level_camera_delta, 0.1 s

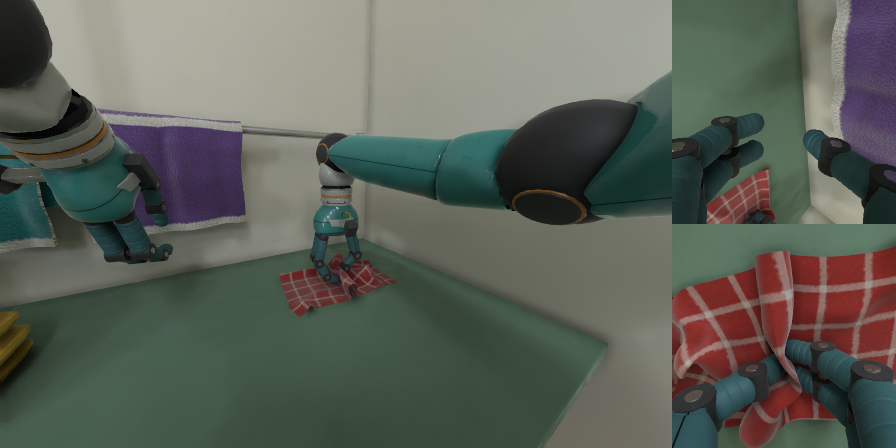R 0 212 425, 0 100 1, -93 0 -37, 0, tips 0 -7 142, 12 7 144, -12 9 145. L -244 86 298, -19 70 68, -20 -71 68, 29, tips 0 23 145, 12 -23 147, -12 -23 147. Base. Head -14 14. Camera 1088, 0 24 97, 100 0 0

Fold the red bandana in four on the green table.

R501494500t500514493i500489495m500487494 L500500500500500500501t500500500i500500500m500500500 B500500500
